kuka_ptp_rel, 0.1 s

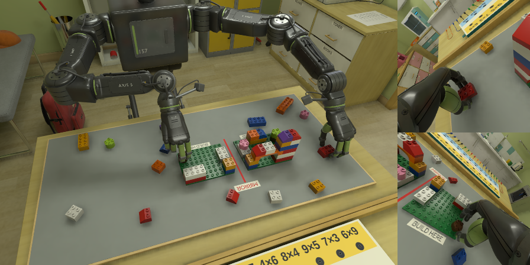R joints 84 20 -85 96 49 -85 76, 541 -10 59, 1 0 -100, 100 1 1, 35, tips 15 23 124, 25 73 125, 5 73 125, -10 43 56, -22 42 51. L joints 96 50 -111 51 101 -42 4, 655 468 32, 0 0 -100, -100 -7 0, 35, tips 16 -23 124, 23 -73 125, 6 -72 125, -10 -40 66, -21 -39 59. Torso joints 307. Base. Camera 1051 -123 673, -66 22 -71, 31 95 1

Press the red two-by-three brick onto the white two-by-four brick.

R: PTP_REL {A1 0.16, A2 2.78, A3 0.67, A4 2.89, A5 0.97, A6 0.76, A7 -2.20}
R: GRIP(47.9)
R: SET_ring({ring_x 0.0, ring_y -0.4, ring_z 1.7})
R: SET_little({little_x 0.4, little_y -0.3, little_z 1.2})
L: PTP_REL {A1 -0.07, A2 0.02, A3 0.01, A4 0.01, A5 -0.01, A6 0.07, A7 0.00}
L: GRIP(14.8)
L: SET_thumb({thumb_x 0.1, thumb_y -1.7, thumb_z 0.3})
L: SET_index({index_x 0.0, index_y 4.2, index_z 0.2})
L: SET_middle({middle_x 0.0, middle_y 4.3, middle_z 0.3})
L: SET_little({little_x -0.2, little_y 0.1, little_z 1.3})
